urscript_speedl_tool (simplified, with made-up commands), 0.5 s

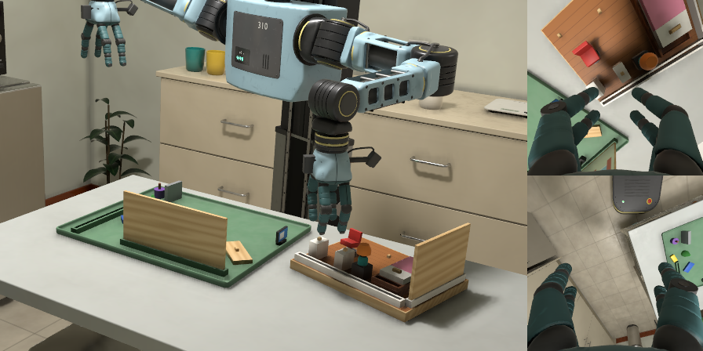R -374 283 1750, 0 100 0, 63 0 -78, 112, tips 19 -66 131, 19 66 131, -19 66 131, -19 -66 131. L 145 466 1211, 4 100 0, 18 0 -98, 43, tips 19 30 131, 19 -30 131, -19 -30 131, -19 30 131. Base. Camera 577, 2 31 95, 100 -6 0

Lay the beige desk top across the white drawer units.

right: speedl(in_tool([0.000, 0.000, 0.000, 0.00, 0.00, 0.00]), a=5)
right: rq_move(0)
right: set_thumb([0.000, 0.000, 0.000])
right: set_index([0.000, 0.000, 0.000])
right: set_middle([0.000, 0.000, 0.000])
right: set_ring([0.000, 0.000, 0.000])
left: speedl(in_tool([-0.208, -0.073, 0.037, -0.02, -0.05, 1.92]), a=5)
left: rq_move(156)
left: set_thumb([0.000, 0.000, 0.000])
left: set_index([0.000, 0.000, 0.000])
left: set_middle([0.000, 0.000, 0.000])
left: set_ring([0.000, 0.000, 0.000])
set_base([0.000, 0.000, 0.000])
